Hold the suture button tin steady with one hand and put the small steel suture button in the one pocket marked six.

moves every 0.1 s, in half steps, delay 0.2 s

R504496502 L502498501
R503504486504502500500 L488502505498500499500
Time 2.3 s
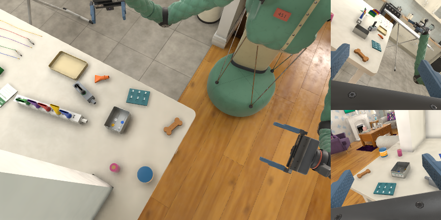C568 R442668415513507401401501487110e498763513 L579673292409507541535462585110e700756326

R503516463514506498500 L465510511494500499500
R502528438523510498500 L437518517492502498500
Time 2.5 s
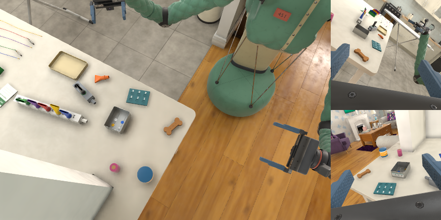C568 R442668415513507401401501487110e498763513 L579673292409507541535461585110e700756326

R503538423529512497500 L419526522490502497500
R505544411531514496500 L409530525488502496500e439494500
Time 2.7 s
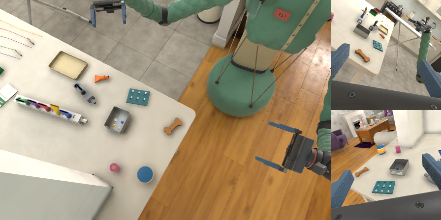C568 R442670411511511401401502489110e497761514 L576674293409508541535463586110e698756326

R505546406536516496500 L403532527487500495500e434492502
R506546404538516497500 L399532527487500495500e431490503
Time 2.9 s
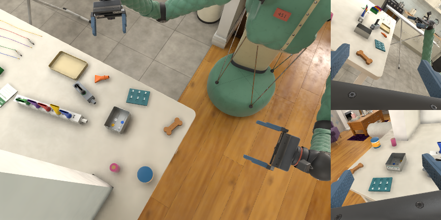C568 R442675401507523403400505494110e494757517 L565678296410511541536466587110e694755326

R506546409536514496500 L404532525487500495500e434486502
R508546405536516496500 L401534526487502495500e431486503
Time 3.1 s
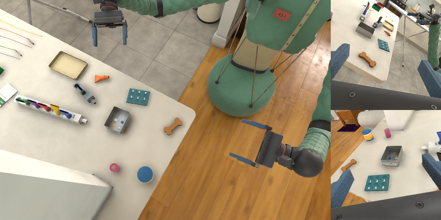C568 R442680391502536407400507500110e489750519 L555681298410515541536470588110e687755326

R506546404536516496500 L399532527487502495500e431482503
R506544409536514496500 L404530525487502495500e433482504
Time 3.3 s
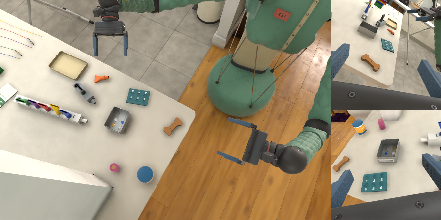C568 R442686381498547412400508506110e483741520 L544685301411518541536473589110e681754326

R505538420531514496500 L416526524487500495500e439482505
R507532429529512497500 L425524520488500496500
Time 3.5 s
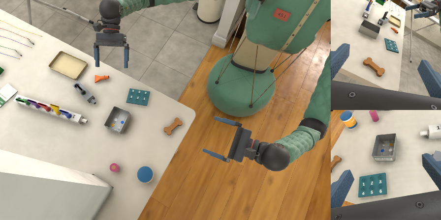C568 R443691371495558419401508512110e475729519 L534689303411522541536477590110e674752326

R507522452521510499500 L447516516492500498500
R505512469513506500500e471406478 L465510511496500498500
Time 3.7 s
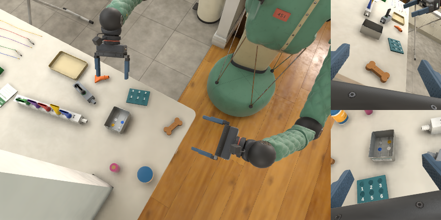C568 R443695363492567426402508518110e468714517 L525692306412525540536480591110e668750327

R504508479510504498500 L476504508496500498500
R500508482510504498500 L476504508496500498500
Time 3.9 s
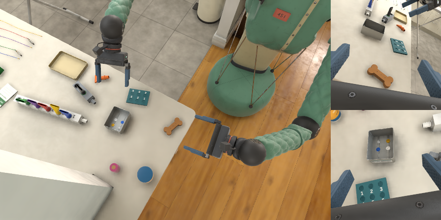C568 R443698358490572431403507522110e463700515 L519694307412526540536482591110e664749327

R500508482510504498500 L476506508496500500500
R504510479509504500500 L476506508496500500500
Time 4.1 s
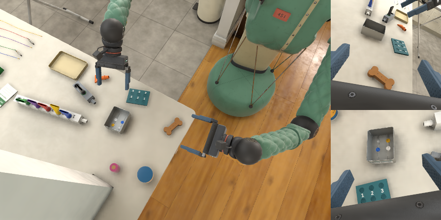C568 R443699355489575434403507523110e461693513 L516695308413528540536483591110e662748327

R504510475509504500500e497576431 L473506509
R504514466513506497500e501598406 L463510510495500497500
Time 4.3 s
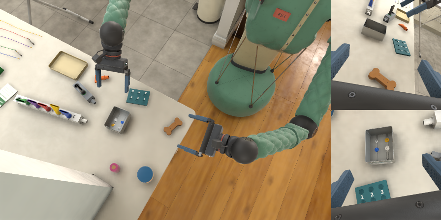C568 R443701353489577437403506525110e460690511 L514696308413528540537484592110e661747327

R506520454517508497500e502598382 L448518514493500496500
R506524445521510497500 L440518516492500498500
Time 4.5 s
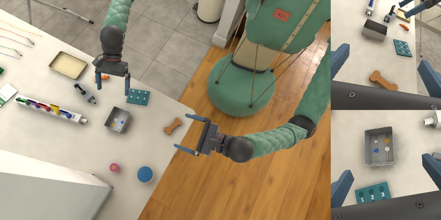C568 R443702351488579440404506527110e460695505 L510697309413529540537485592110e659747328

R507526443523510498500 L429522520490500497500
R507526438526510498500 L416524524488502496500e427470519
